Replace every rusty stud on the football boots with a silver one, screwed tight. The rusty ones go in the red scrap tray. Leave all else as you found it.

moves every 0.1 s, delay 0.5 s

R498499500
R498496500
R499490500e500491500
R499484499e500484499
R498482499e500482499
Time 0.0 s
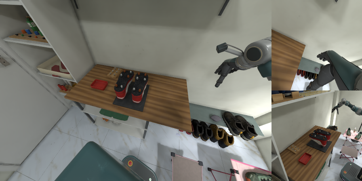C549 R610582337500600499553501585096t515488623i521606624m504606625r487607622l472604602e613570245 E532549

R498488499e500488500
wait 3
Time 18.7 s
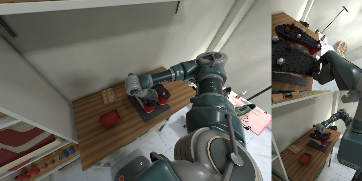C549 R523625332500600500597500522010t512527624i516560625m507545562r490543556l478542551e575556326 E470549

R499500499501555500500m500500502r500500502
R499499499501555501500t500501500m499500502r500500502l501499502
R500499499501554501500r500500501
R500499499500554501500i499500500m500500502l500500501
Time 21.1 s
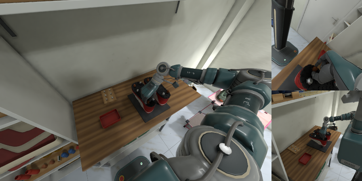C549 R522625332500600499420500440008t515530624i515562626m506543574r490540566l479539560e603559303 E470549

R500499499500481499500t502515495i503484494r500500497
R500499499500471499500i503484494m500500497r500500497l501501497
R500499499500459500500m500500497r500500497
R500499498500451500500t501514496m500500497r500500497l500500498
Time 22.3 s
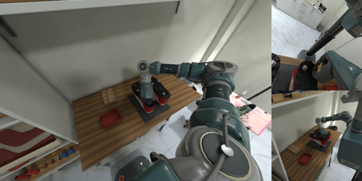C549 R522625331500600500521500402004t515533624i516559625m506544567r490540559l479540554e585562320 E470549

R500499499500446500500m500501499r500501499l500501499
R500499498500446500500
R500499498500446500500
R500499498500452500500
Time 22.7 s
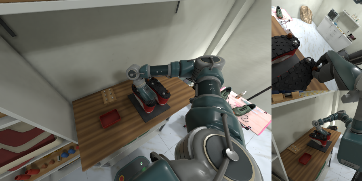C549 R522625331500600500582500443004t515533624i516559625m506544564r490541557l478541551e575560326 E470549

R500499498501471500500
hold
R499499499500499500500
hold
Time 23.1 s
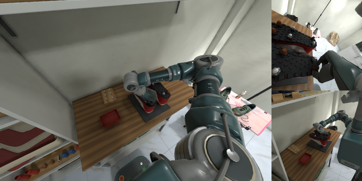C549 R522625331500600500599500516004t515533624i516559625m506545562r490542556l478542551e574559327 E470549

R499499498500500500500
Rt501513496i502486495r500501500
Rt501506498i501493498
R499499498500502500500t500499500i500501500r500499500
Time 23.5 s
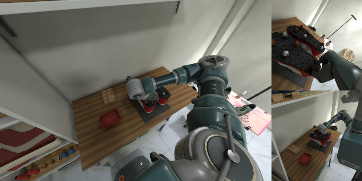C549 R522625331500600500587500549004t516533624i516559625m506545562r490542556l478542551e578559324 E470549

R500499498500504500500t500499500r500499500e499494501
R500499499500507500500t500498500i500501500e497493502
R499499499500520500500t500498500i500501500
R499499499500538500500t500496500i500503500
R499500499500551500500i499506499m500499505r500499504l500498504
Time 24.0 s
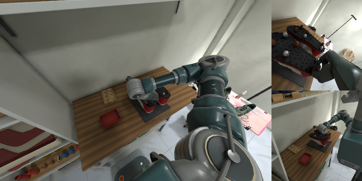C549 R522625331500600500587500549005t516532624i516559626m506545562r490543556l478542551e578559324 E470549

R499499499500555500500i499505500m500499504l500499503
R500499499500555500500t499499500i499503500m500499507r500499507l501498505
R500499499500554500500l501499503
R500500499500554500500m500501504r500500504l500500503
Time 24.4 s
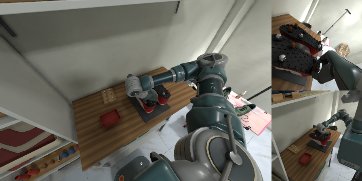C549 R522625331500600500595500530009t516530624i516562626m506545562r490542556l478542550e576557326 E470549

R499500499500555500500m500501503r500500502l500500503
R499500499500555500500m500500502r500500502l500500502
R500499499500555500500m500500502
R500499499501555500500m500500502l501500501
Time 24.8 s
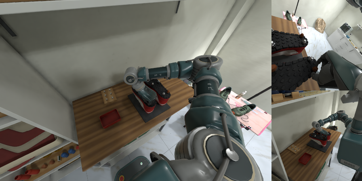C549 R522625331500600500590500456014t515527624i515567625m506543569r490540562l478540555e574560327 E470549

R500500499501555500500
R500500499501554500500
R501500499500554500500l500499501
R501500498501554500500
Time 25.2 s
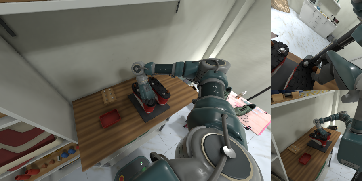C549 R522625331500600500534499406014t515527624i515567625m506544572r490540565l478540558e580561323 E470549

R501500498501554500500
R500499498501540501500e525492470
R499499498501519501500
hold
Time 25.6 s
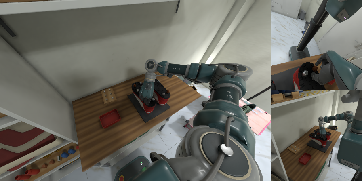C549 R522625332501600500460500409014t515527624i515567625m507544574r490540566l479540559e592561314 E470549

hold
hold
R501500498
Ri500499500
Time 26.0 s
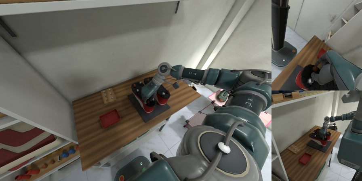C549 R522625332500600499413500451014t515527624i515567625m507544574r490540566l479539560e603559302 E470549

R500500498500502500500t500504500i500495500
R499500498500504500500
R500500498500504500500t500504500i500495500
R500500498t500504500i500495500
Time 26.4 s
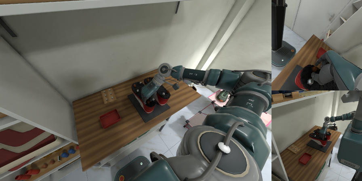C549 R522625332500600500413500451014t515527624i515567625m507544574r490540566l479539560e604559300 E470549

Ri501495500
R499500498500499500500t500504500i500499499
R500500499500496500500t500501500i500496499
R500500499500492500500t501507498i502490497m500500499r500500499l500501498
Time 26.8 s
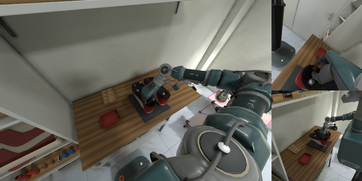C549 R522625332500600500411500454009t515530624i515563626m507544574r490540566l479539560e605558300 E470549

R499500499500485500500t502513496i503484495m500500497r500500497l501500497
R499500498500477500500t501515495i503482494l501500497
R500499498501464500500t501515495i503482494m500500497r500500497l501500497
R500499498501451500500m500500497r500500497
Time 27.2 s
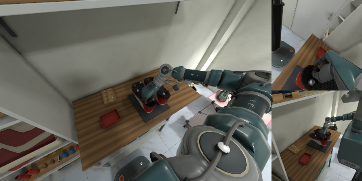C549 R522625332500600500411500454005t515532625i515561626m506544574r490540566l479539560e605558299 E470549

R499499498500443500500m500500497r500500497l500500498
R499499498500441499500m500500497r500500497l500500498e462504534
R500499498500441499500
R500499499500441499500t502516495i501484494m500500497r500501497l500501498
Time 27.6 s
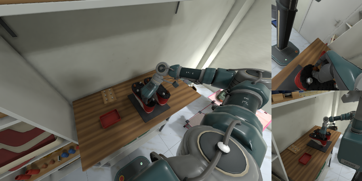C549 R522625331500600500425500434004t515533624i516559626m507544571r490540563l479539557e602559304 E470549

R500499498500441499500
R499499498500441500500t502517494m500500497l500501498e475493516
R499499498500441500500r499501499l500501499e476477515
R500499498501440500500
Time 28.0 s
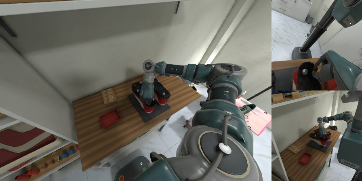C549 R522625331500600500494500400004t515533624i517559626m507544567r490540559l479539554e590562316 E470549

R500499498501440500500
R501499498500441499500t500516495m500501499r500501499l500501499
R501499498500441499500
R501499498500442500500
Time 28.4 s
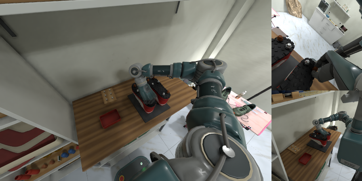C549 R522625331499600500569500428004t517533624i516559626m507544564r491541557l479540552e578562324 E470549

R500499498500457500500
R500499497501479500500
hold
R500500498500500501500
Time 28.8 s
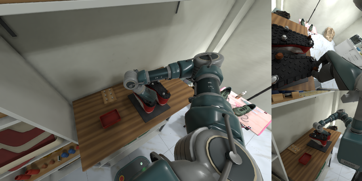C549 R523625331500600500600500502004t517533624i516559626m507545563r490542556l478542551e573557327 E470549

Rt499517494r500501500
hold
Rt499511497i502490497
R500499498500501500500t500502499i501497499r500499500
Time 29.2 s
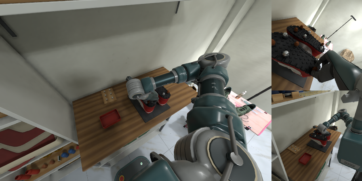C549 R523625331501600500587499549005t517532625i516558626m507545563r490542556l478542551e577556325 E470549

R500499498500503500500t500499500i500501500e499495500
R500500498500505500500t500499500e498494501
R499500498500513500500t499499500i499502500e492489504
R499500498500531500500t499498500i499503500e486484507
R499498500501548500500t499494500i499508500m500500502r500499502l500499501e484485507
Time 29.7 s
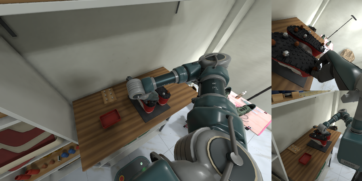C549 R523625331500600500587500549005t517532625i516559626m507545563r490543556l478542551e578556325 E470549

R498499500501556500500t499495500i500506500m500498506r500499506l501498505
R499499499500558500500t499498500m500499504r500500505l500499504e498501501
R500499498500558500500t499501500m500499506r500499503l501498503
R500499499500558500500m499500505r500500502l501499504
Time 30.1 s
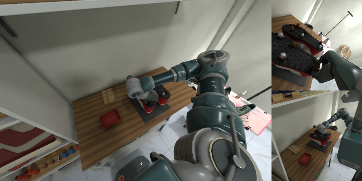C549 R523625331500600500593500537009t517530625i516561626m507545563r490542556l478542551e576554326 E470549

R499500499500558500500m499500505r500500502l501499504
R499500499500558501500r500500502
R500500499501558500500m500500502r500500502
R500499499501551500500r500500502l500500501
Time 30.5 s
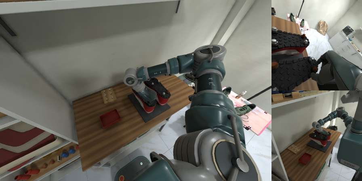C549 R522625331500600500592500462016t516525625i515567626m507544568r490541561l478540555e571551328 E470549

R500499499500531500500
Rr500499501
hold
hold
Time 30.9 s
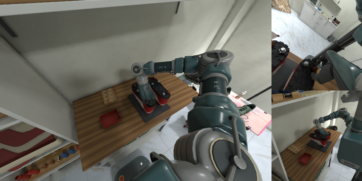C549 R522625331500600500535500406014t516526625i515567626m506543573r490541564l479539559e578554324 E470549

hold
hold
hold
R501500498
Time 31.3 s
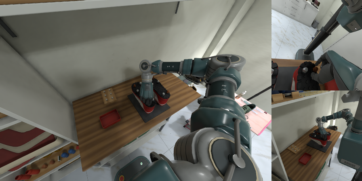C549 R522625331501600499498499400014t516526625i515567626m506543574r490540566l479539560e585555320 E470549

hold
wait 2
R499499499500506500500t499505500i500494500
R498499499500511500500t499506500i500493500
R498499499501512500500t499506500i500493500
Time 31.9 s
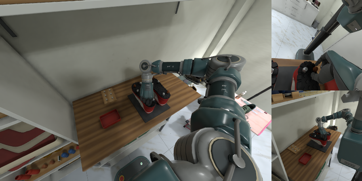C549 R522625331500600500499500400014t516526625i515567626m506543574r490540566l479539560e585555320 E470549

R498499499501507500500t500506500i500493500
Rt500506499i500498499
R499499499500499500500t501506498i502492497
R499500499500495500500t501512496i502486495m500500497r500500498l500500498
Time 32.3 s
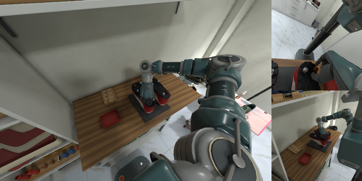C549 R522625331500600499497499400013t515527625i515566626m506543574r490540566l479539560e586555319 E470549

R500499498500491500500t501516494i503481493r500500497l501500497
R500499498500483500500t501516494m500500497
R499499499500473500500m500500497r500500497l501501497
R499499499500460500500m500500497r500500497
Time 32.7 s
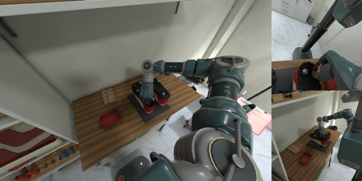C549 R522625331501600500485500401005t515533625i515561627m506543574r490540566l479539560e587556318 E470549

R499498498500451500500m500500497r500500497l500500498
R500498498500446500500m500500497r500500497l500500498e475494514
R500498498500444500500
R500498498500444500500m500500497r499501498l500501498e484489508
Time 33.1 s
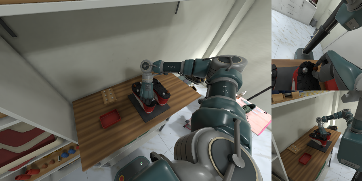C549 R522625331500600500498500400003t515533624i516559626m506544571r490540563l479539557e585556320 E470549

R500499498500444499500e487485506
R500498499501444499500m500500497r500501498
R500498499500444499500m500501498r500501499l500501499e501492499
R501499499500445500500
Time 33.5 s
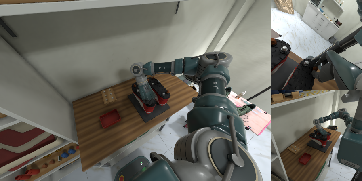C549 R522626331500600500557500418004t516533624i516559626m506544568r491540559l479539554e576555325 E470549

R501499499500448500500e514494492
R500498498500466500500r500501499l500501499
hold
hold
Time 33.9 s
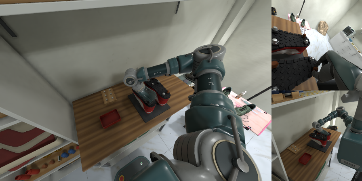C549 R522625331500600500598500482004t516533624i516559626m506544564r490541557l479540552e571550328 E470549

hold
R500499498501500500500
Rt500513496i502488496r500501500
R500499498500501500500t500505499i501496499
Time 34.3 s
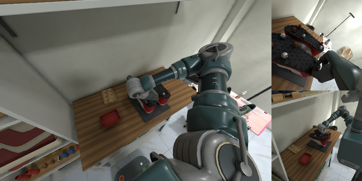C549 R522625331500600500588500548004t516532624i516558625m506545563r490542556l478542551e575548326 E470549

R500499498500502500500t500499500i500501500r500499500
R500499499500504500500t500499500i500501500r500499500
R500499499500510500500t500498500i500502500
R499499499500527500500t500498500
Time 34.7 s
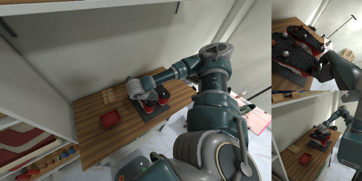C549 R522625331500600500587500549004t516532624i516558625m506545563r490542556l478542551e575548326 E470549

R499499499500545500500t500495500i499506500m500500502r500500501l500499501
R498500499500555500500t499495500i499506500m500501504r500499504
R498500499500558500500t499498500m500499506r500499507l501498505e499504501
R499500498500558500500m500499503l501499503
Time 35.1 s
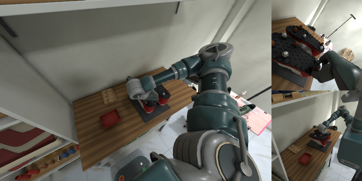C549 R523625331500600500588500547007t516530625i516560626m506545563r490542556l478542551e575548326 E470549

R499498499501558500500m500498505r500500504l501499506
R499499499500558500500m500499505l500499504
R499499499500558500500m500500505r499500502l500499504e522505489
R500500499500558500500r499500502
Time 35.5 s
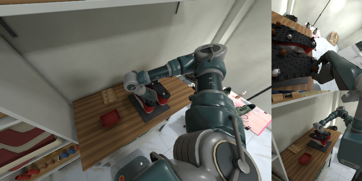C549 R522625331500600500600500495015t516526625i515565626m506545565r491541557l478541551e571550328 E470549

R500500499501554500500
R500500499500535501500r500500501
R500500499500514501500
R499500499
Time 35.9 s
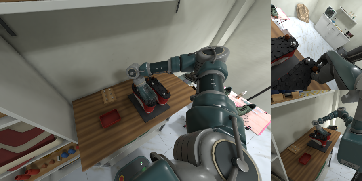C549 R522624331500600500565500424015t515526625i515567626m506543572r491541564l479539558e575551326 E470549

hold
hold
R500500498501503500500t500506500i500493500
R500500498501506500500
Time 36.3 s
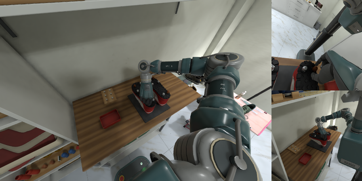C549 R522625331501600499501499400015t515526625i515567626m507544574r490540566l479539560e584554320 E470549

R500500498500505500500t500506500i501493500
R500500498500503500500t500506500i501493500
R500500498500501500500t500505499i500498499
R500499499500499500500t500506498i501492497
